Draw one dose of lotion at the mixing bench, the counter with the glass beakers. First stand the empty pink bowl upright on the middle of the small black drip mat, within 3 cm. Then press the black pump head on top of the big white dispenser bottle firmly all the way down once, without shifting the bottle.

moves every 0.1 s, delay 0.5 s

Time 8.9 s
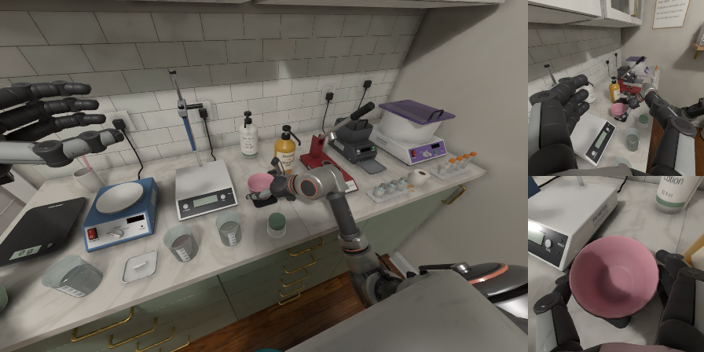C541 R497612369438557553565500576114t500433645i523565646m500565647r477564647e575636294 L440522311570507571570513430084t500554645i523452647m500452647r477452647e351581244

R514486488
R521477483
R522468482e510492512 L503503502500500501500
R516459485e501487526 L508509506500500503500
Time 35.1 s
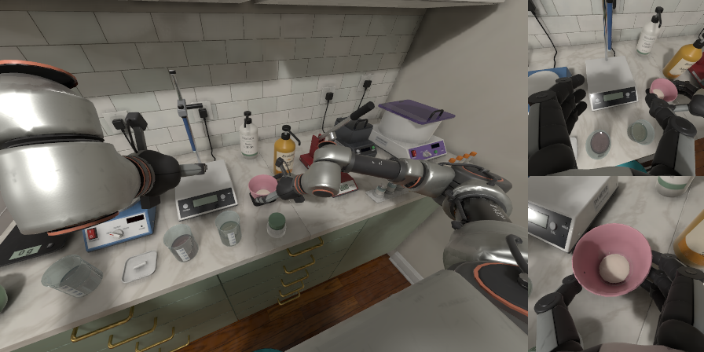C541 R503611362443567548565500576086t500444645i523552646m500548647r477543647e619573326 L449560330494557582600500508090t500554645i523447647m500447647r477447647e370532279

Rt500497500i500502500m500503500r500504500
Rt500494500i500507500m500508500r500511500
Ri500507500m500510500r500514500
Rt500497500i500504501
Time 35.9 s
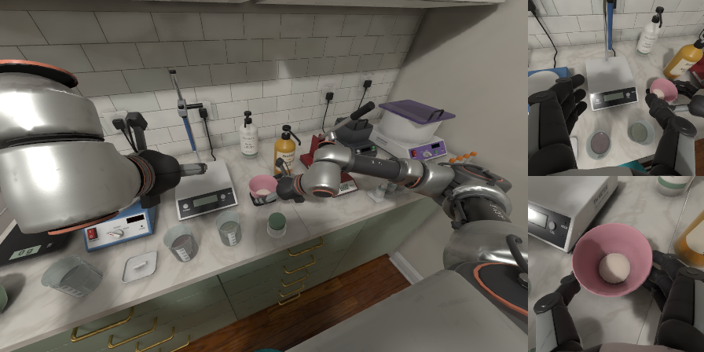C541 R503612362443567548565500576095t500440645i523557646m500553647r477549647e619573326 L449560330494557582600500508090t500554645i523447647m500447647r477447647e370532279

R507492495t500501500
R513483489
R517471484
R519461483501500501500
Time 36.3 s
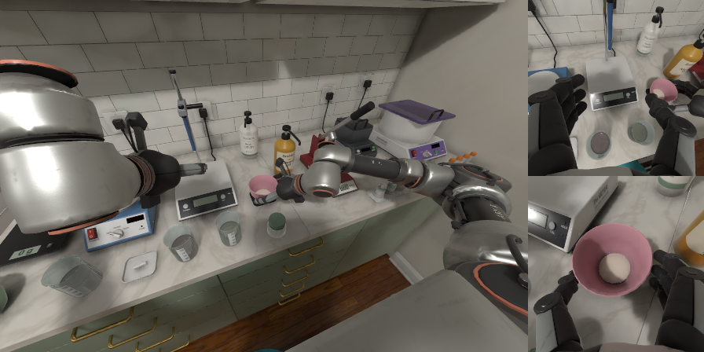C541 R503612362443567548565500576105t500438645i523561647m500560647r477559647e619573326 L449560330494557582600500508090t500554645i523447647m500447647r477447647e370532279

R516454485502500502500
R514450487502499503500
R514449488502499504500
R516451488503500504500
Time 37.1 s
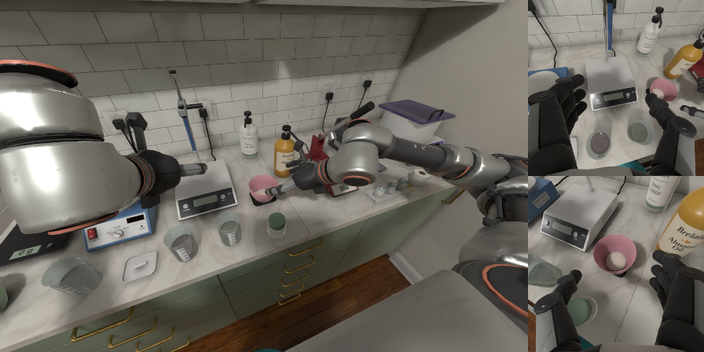C541 R514588353442564550565500576105t500438645i523560647m500560647r477560647e630561317 L449560330494557582600500508090t500554645i523447647m500447647r477447647e370532279

R503492498500499501500
hold
hold
hold
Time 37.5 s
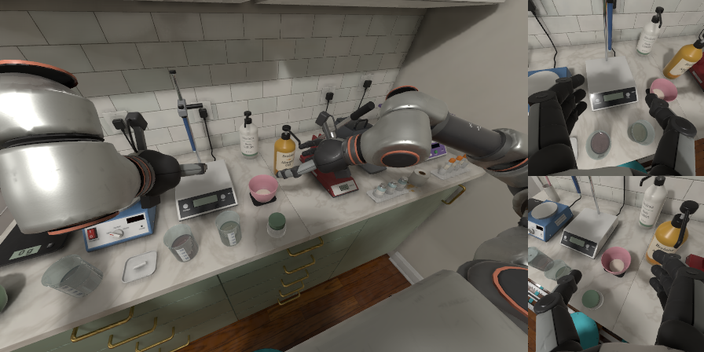C541 R521567348439559553565500576105t500438645i523560647m500560647r477560647e637553309 L449560330494557582600500508090t500554645i523447647m500447647r477447647e370532279

hold
hold
hold
hold
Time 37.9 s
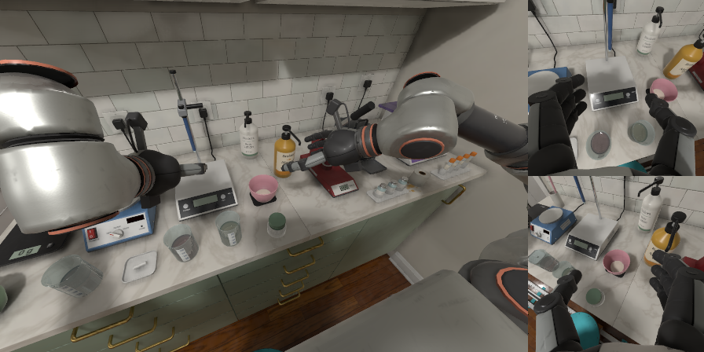C541 R523562346437557553565500576105t500438645i523560647m500560647r477560647e638551306 L449560330494557582600500508090t500554645i523447647m500447647r477447647e370532279

hold
hold
hold
hold
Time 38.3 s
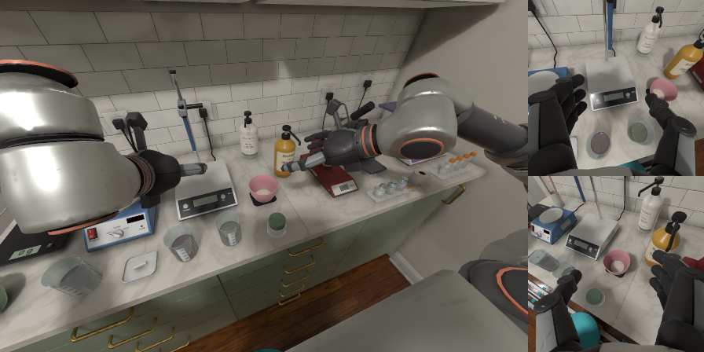C541 R523562346437557553565500576105t500438645i523560647m500560647r477560647e638551306 L449560330494557582600500508090t500554645i523447647m500447647r477447647e370532279

hold
hold
hold
hold
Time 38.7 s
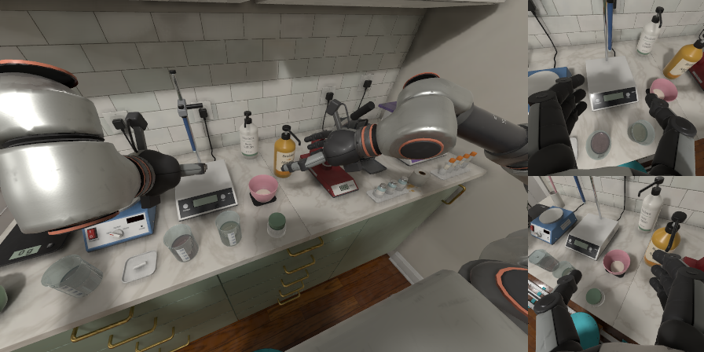C541 R523562346437557553565500576105t500438645i523560647m500560647r477560647e638551306 L449560330494557582600500508090t500554645i523447647m500447647r477447647e370532279

hold
hold
hold
hold
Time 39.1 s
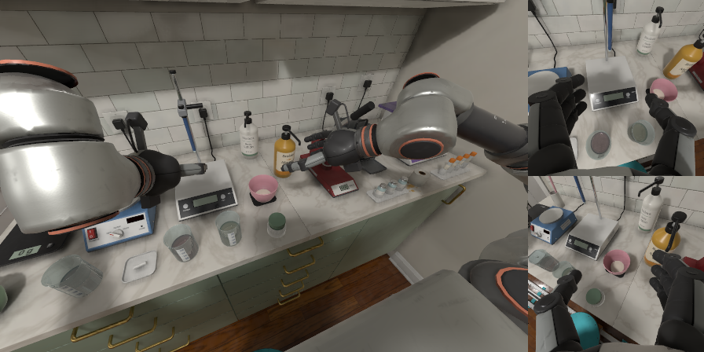C541 R523562346437557553565500576105t500438645i523560647m500560647r477560647e638551306 L449560330494557582600500508090t500554645i523447647m500447647r477447647e370532279

done
